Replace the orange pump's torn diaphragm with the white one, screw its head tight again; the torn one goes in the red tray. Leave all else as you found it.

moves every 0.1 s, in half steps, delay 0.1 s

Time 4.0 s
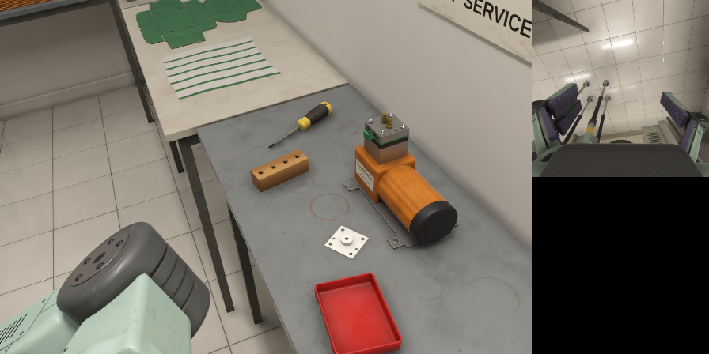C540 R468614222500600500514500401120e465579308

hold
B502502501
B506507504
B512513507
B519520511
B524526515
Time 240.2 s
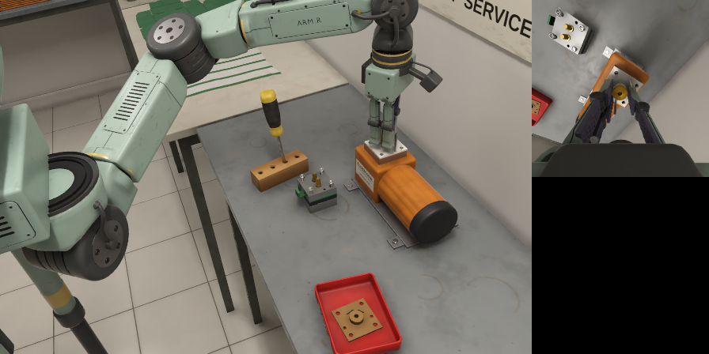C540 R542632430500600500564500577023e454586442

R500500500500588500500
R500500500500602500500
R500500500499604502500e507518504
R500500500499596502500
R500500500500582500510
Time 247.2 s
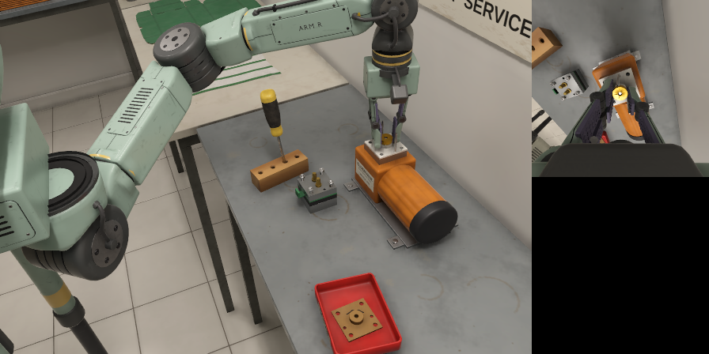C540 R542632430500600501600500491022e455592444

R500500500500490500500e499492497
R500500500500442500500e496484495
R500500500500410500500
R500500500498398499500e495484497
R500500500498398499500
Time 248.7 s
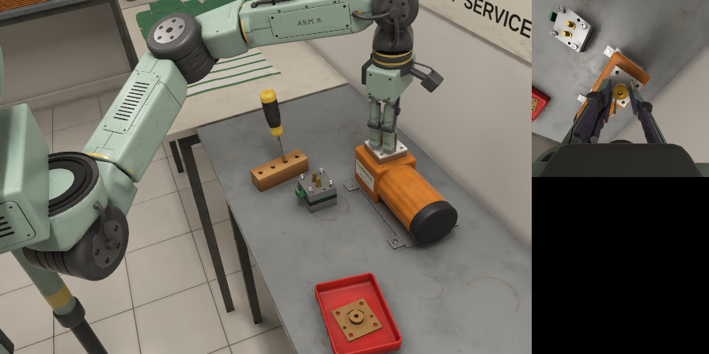C540 R542632429500600500559500581030e454586442

R500500500500562500500
R500500500500588500500e504516505
R499500502500602500500
R499500502500604500500e504516505
R499500502500598500500
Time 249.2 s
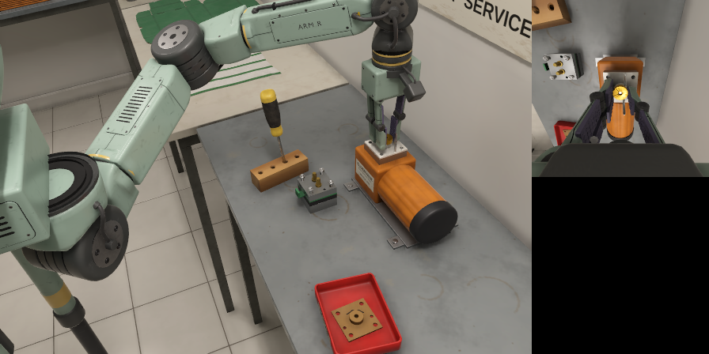C540 R542632429500600500597500524023e455590443

R502500501500582500510
R502500501500538500507
R502500501500488500500e497492498
R499500502500442500500
R498498499500412500500
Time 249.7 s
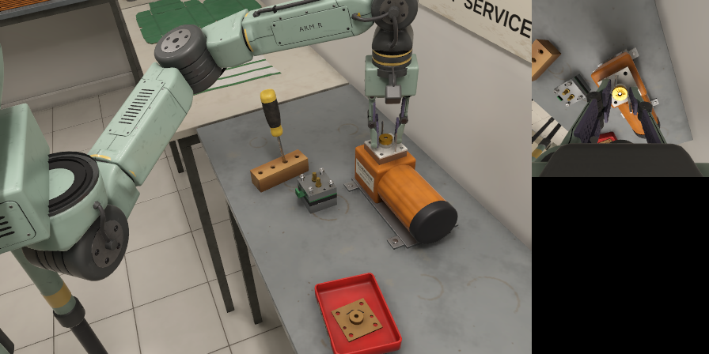C540 R542632430500600500600500490030e456592444

R498500499500396500500e496480495
R500500500500398500500
R500500500501404498500
R500500500501418498489e496482495
R500500500500462500500
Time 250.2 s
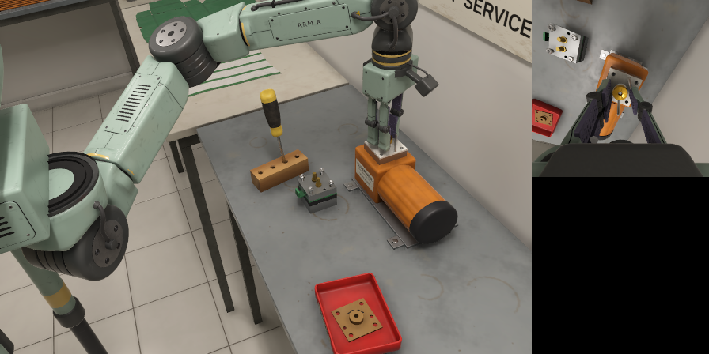C540 R542632430500600501570499571030e454588443

R500500500500512500500
R500500500500558500500
R500500500499590502500e505514503
R500500500499604502500
R500500500500602500500
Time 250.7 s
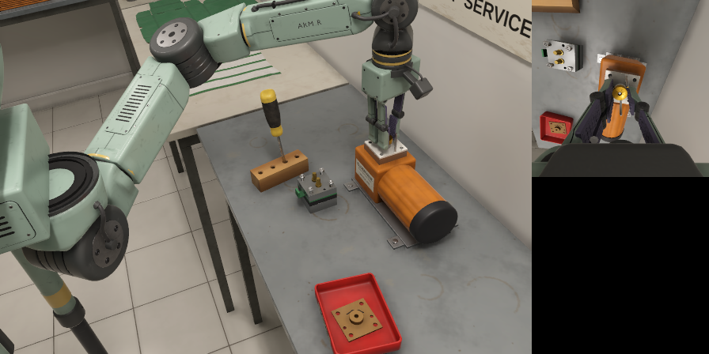C540 R542632430500600500591500542023e455589443

R500500500500598500500e504516505
R500500500500582500510
R500500500500536500507
R500500500500490500500
R500500500500442500500e498488496
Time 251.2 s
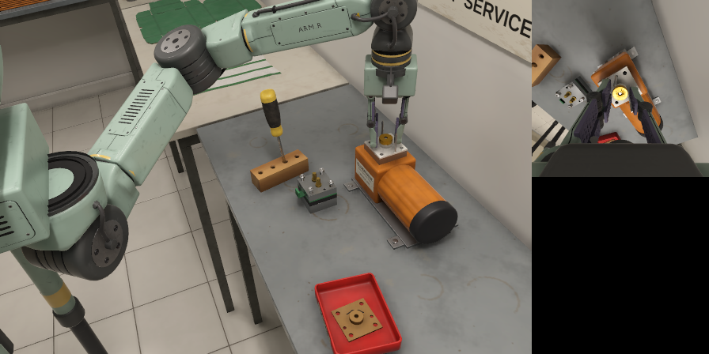C540 R542632430500600500598500482030e456593444

R500500500500410500500
R500500500500398500500e494480494
R500500500500398500500
R500500500500404500500
R500500500500418500489e493484496
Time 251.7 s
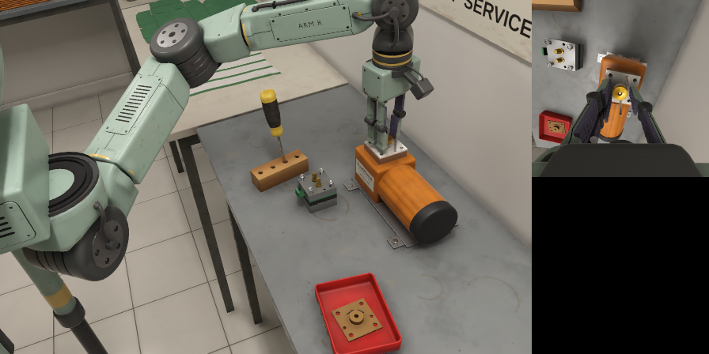C540 R542632430500600500581500559030e455589443

R500500500500462500500
R500500500500510500500
R500500500500558500500
R500500500500590500500e501516505
R500500500500602500500
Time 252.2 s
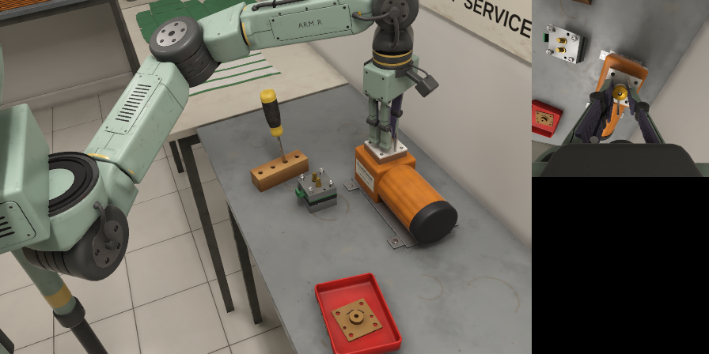C540 R542632430500600501581500558023e455588443

R500500500500602500500
R500500500499598502500e502516504
R500500500499582502510
R500500500500538500507
R500500500500488500500
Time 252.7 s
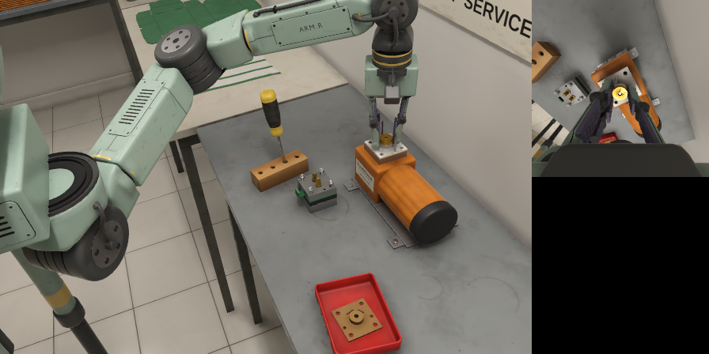C540 R542632430500600500598500480026e456593444

R500500500500442500500e498486496
R500500500500410500500
R500500500500398500500
R500500500500398500500e491480495
R500500500501406498500
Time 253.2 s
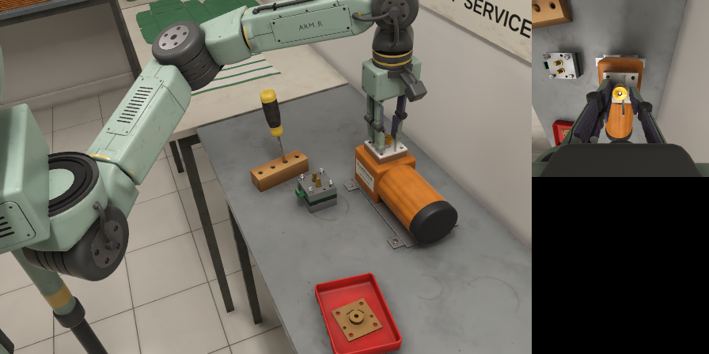C540 R542632430500600500590500544030e455590443

R497498501501418498489
R500500500498460499500
R500500500500510500500
R501500498500558500500e503508502
R501500498500590500500
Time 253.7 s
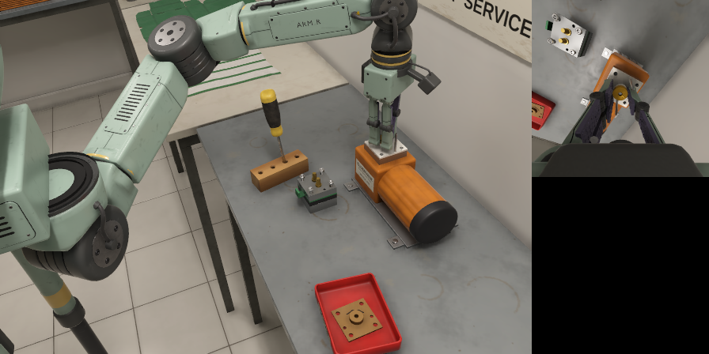C540 R542632430500600501570499572023e454588443

R500500500499604502500e507518504
R500500500499604502500
R500500500500598500500e505514503
R500500500500582500510
R500500500500538500507
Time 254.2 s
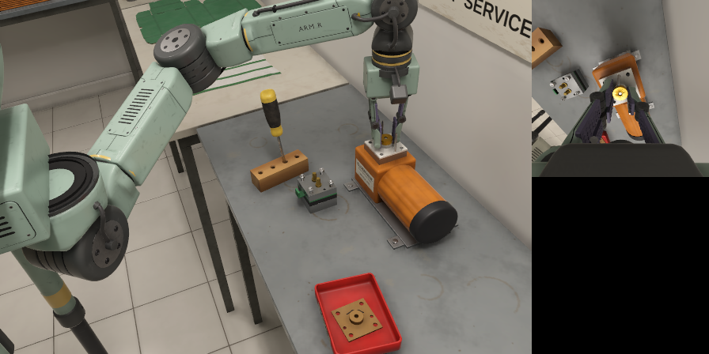C540 R542632430500600501600500490023e455592444

R500500500500488500500
R500500500500442500500e497488498
R500500500500412500500
R500500500500398500500e493480496
R500500500501396498500
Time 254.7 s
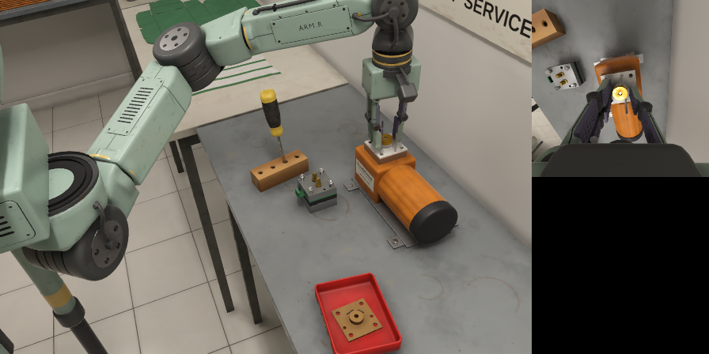C540 R542632429500600500597500526030e455591444

R500500500501404498500
R500500500500420500489e494484494
R500500500500462500500
R500500500500512500500
R500500500500558500500
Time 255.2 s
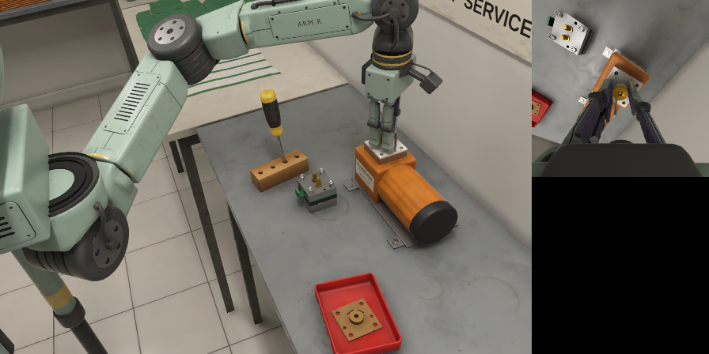C540 R542632430500600501564499577023e454587442

R500500500500588500500e504516505
R500500500500602500500
R500500500499602502500e504518505
R500500500499598502500
R500500500500582500510
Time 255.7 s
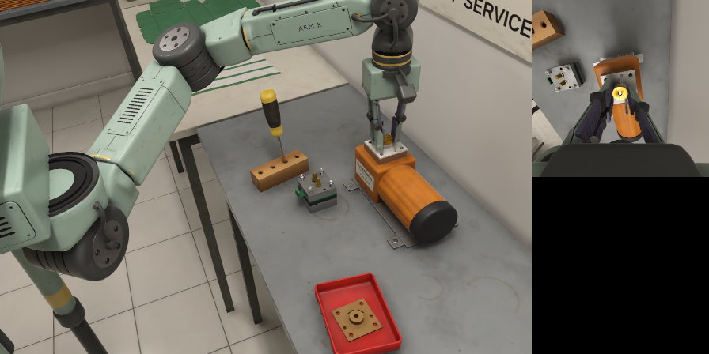C540 R542632429500600500600500506023e455591444

R500500500500538500507
R499500502500490500500e501494498
R500500500500442500500e498486496
R500498500500410500500
R500500500500398500500e496480495
